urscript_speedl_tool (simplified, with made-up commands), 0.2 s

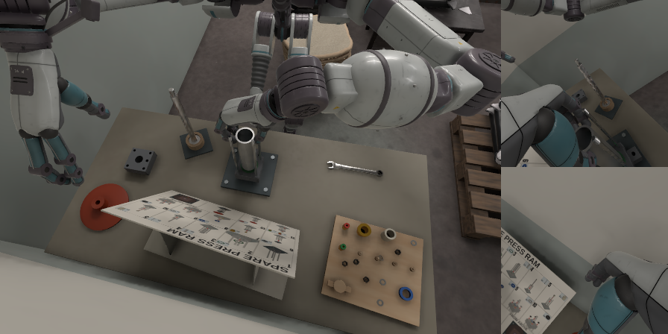R -329 405 257, 0 100 0, -15 0 -99, 119, tips 21 -14 152, 30 130 154, 6 130 155. L -48 574 368, -3 100 0, 97 3 -23, 40, tips 22 -27 153, 34 -88 154, 9 -87 154. Base. Camera 789, -5 90 44, 100 6 0

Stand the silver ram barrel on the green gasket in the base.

right: speedl(in_tool([0.000, 0.000, 0.000, 0.00, 0.00, 0.00]), a=5)
right: rq_move(0)
right: set_thumb([0.000, 0.000, 0.000])
right: set_index([0.000, 0.000, 0.000])
right: set_middle([0.000, 0.000, 0.000])
left: speedl(in_tool([0.002, 0.005, 0.021, 0.00, 0.00, 0.00]), a=5)
left: rq_move(202)
left: set_thumb([0.000, 0.000, 0.000])
left: set_index([0.000, 0.000, 0.000])
left: set_middle([0.000, 0.000, 0.000])
set_base([0.000, 0.000, 0.00])
